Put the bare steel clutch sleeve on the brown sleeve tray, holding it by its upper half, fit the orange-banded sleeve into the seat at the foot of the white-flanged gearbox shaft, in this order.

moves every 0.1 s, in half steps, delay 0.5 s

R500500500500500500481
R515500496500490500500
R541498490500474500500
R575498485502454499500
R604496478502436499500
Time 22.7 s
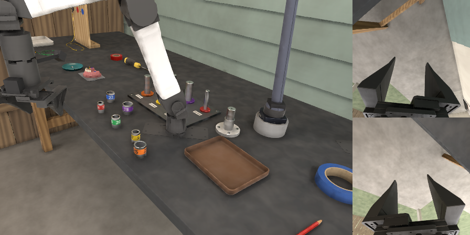C529 R424581390498600501600502492075 L650583319500600502600501492075

R617498473500426500500
R619498474500424500500
R618500475502424499500
R621500472502424499500
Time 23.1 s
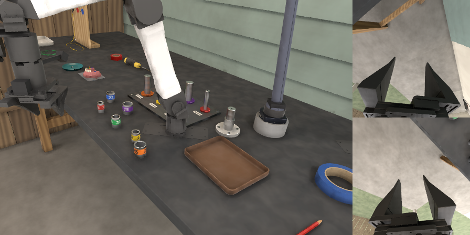C529 R428581389499600501600501502056 L650583319500600502600501492075

R625500470502422501500
R625498472501422502500
R623498473501422502500
R624498475502422501500
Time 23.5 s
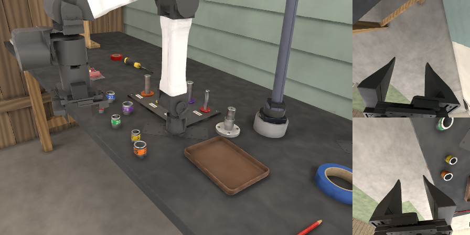C529 R450580384499600500588501547056 L650583319500600502600501492075

R622500475502422501500
R620502476502422501500
R622504482501422502500
R624504489501422502500
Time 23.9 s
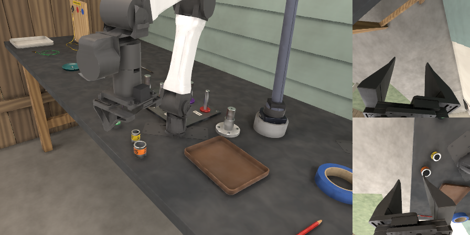C529 R473580378500600500554500584056 L650583319500600502600501492075

R624502504501424504500
R623500517499424504500
R621502536499424504500
R617504552501422502500
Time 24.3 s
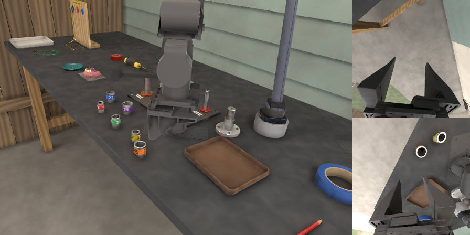C529 R496580372499600499507502600056 L650583319500600502600501492075

R607504569501422502500
R593504584499422504500
R578504598499422504500
R566504608499422502500
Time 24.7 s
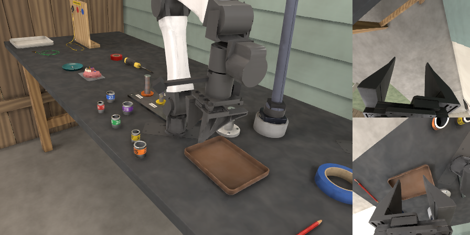C529 R520581372500600497458502591056 L650583319500600502600501492075

R550502615499424502500
R532500620499424502500
R516500606499434502500
R503500584498448501500
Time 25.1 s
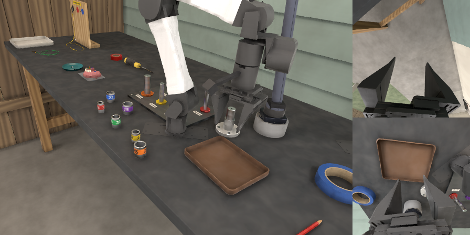C529 R541581386501600497419502558056 L650583319500600502600501492075

R495502554499466502500
R491502526
hold
hold
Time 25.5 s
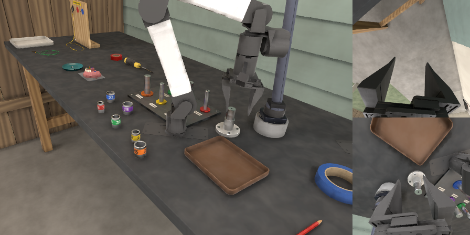C529 R551581408502600497401503513056 L650583319500600502600501492075

R496506499
R493518512502500501500
R495534524506502500500
R495552524506502498500
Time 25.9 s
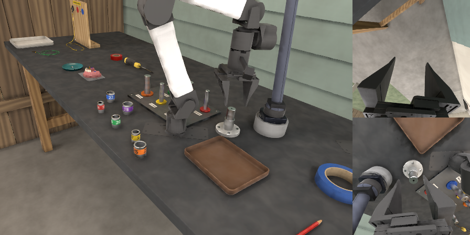C529 R551581417503600498400503493056 L650583319500600502600501492075

R496564516
R498564507502500499500
R499556504
R499542502
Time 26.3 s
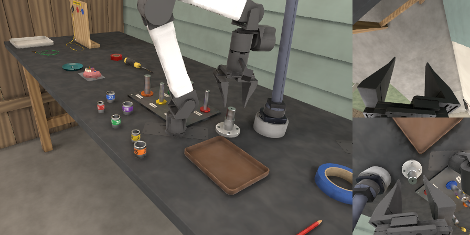C529 R551583418502600499400502493056 L650583319500600502600501492075

R498532501
R498520501
hold
hold
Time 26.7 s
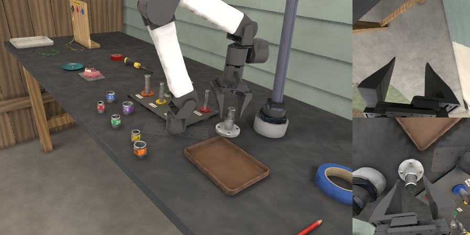C529 R551593421503600501400504494056 L650583319500600502600501492075

R498502501501500502460
R498502501501500502460
R498502501500500500460
R498502501500500500468
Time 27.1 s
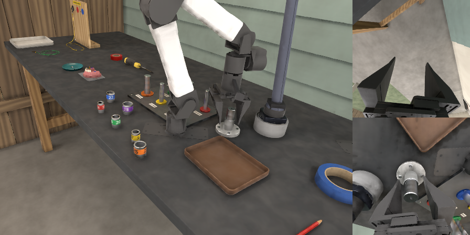C529 R551598421504600501400504494056 L650583319500600502600501492075

hold
R496502501501500502500
hold
hold
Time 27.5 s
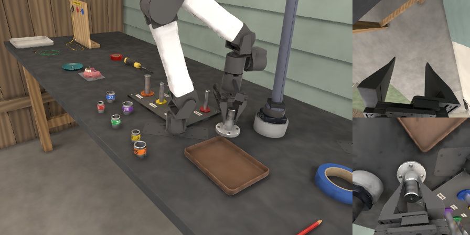C529 R551598421504600501400504494031 L650583319500600502600501492075

R498492501500500500505
R500482500
R501470502
R501462502
R500456500501500498500
R500448500
R501444502
R501450502
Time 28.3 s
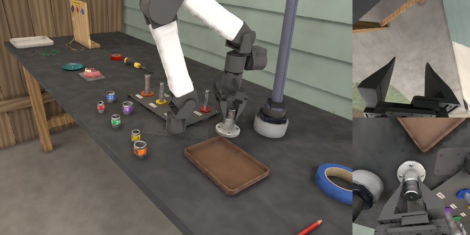C529 R551597421503600501400503493031 L650583319500600502600501492075

R499450502
R499450502
R499450502
R499454502
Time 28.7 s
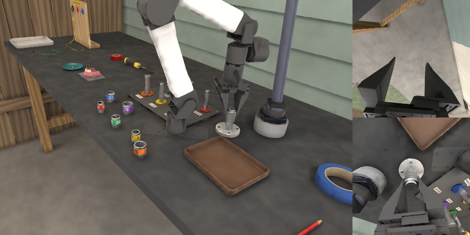C529 R551590421504600501400504493031 L650583319500600502600501492075

R499468502
hold
hold
hold
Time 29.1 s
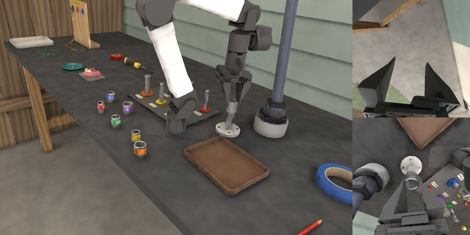C529 R550582421504600500400504493031 L650583319500600502600501492075

R501488489501510498500
R501484468501522498500
R501494439502540499500
R498510413500554500500
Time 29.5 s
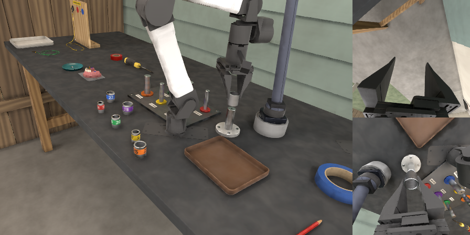C529 R550577421504600500400504493031 L650583319500600502600501492075

R487522398498562501500
R475532397499564502500
R468538395499566502500
R465544393499566502500
R467554399498562501500
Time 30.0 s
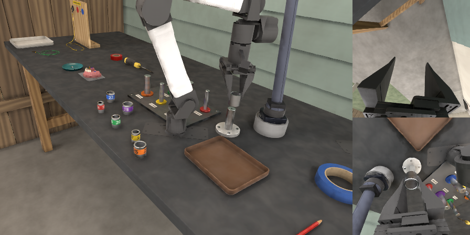C529 R550576415504600501400504506031 L650583319500600502600501492075

R469564413501554502500
R475568436501542502500
R485564461501528502500
R493548481
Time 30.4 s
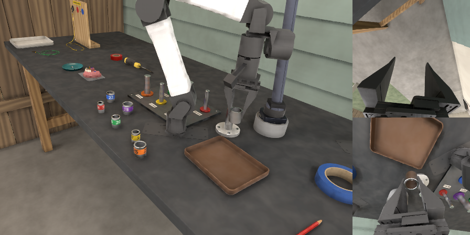C529 R547581396503600499411503545031 L650583319500600502600501492075

R498534492500506500500
R499526498
R498524501
hold
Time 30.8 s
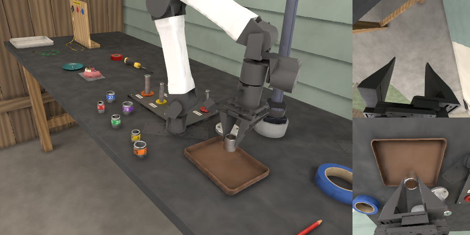C529 R542593380502600498432503574031 L650583319500600502600501492075

hold
R496506501500502500525
R496504501
hold
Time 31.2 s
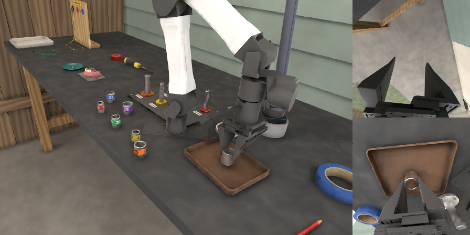C529 R542600378502600498437503577031 L650583319500600502600501492075

hold
hold
hold
R494480502500506500500
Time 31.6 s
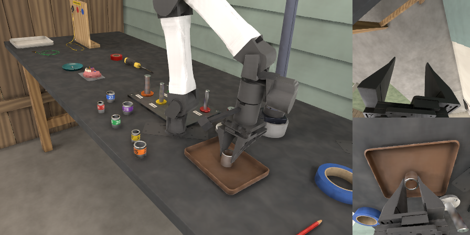C529 R542601378502600497437503577038 L650583319500600502600501492075

R485454500501514502500
R463430496500530500500
R439424490498546499500
R411444486498562499500
R392468485500572500500
R380494487501578502500
